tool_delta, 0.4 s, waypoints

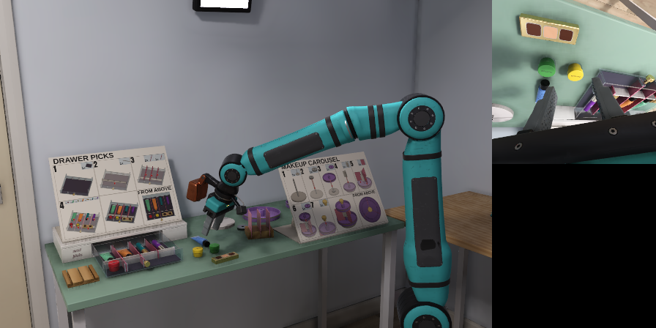R -126 510 1457, -37 90 22, -51 0 -86, 50. Base. Camera 618, 0 20 98, 100 2 0

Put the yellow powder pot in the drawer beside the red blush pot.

R478500577501501499500 B500500500
